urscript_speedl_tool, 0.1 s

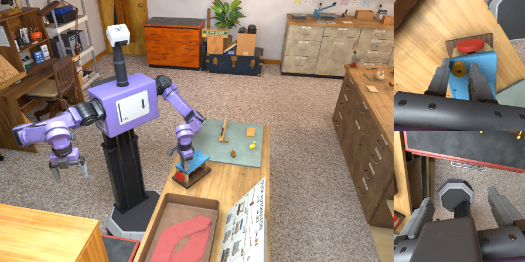R -504 797 866, 0 100 0, -99 0 -15, 94. L -68 996 1153, -1 100 0, -45 0 89, 33. Base. Camera 1130, 0 56 83, 100 1 0

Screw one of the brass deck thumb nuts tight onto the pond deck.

speedl(in_tool([0.000, 0.000, 0.000, 0.00, 0.00, 0.00]), a=5) # right
rq_move(0) # right
speedl(in_tool([0.003, 0.005, -0.001, 0.01, -0.01, -1.88]), a=5) # left
rq_move(165) # left
set_base([0.000, 0.000, 0.00])
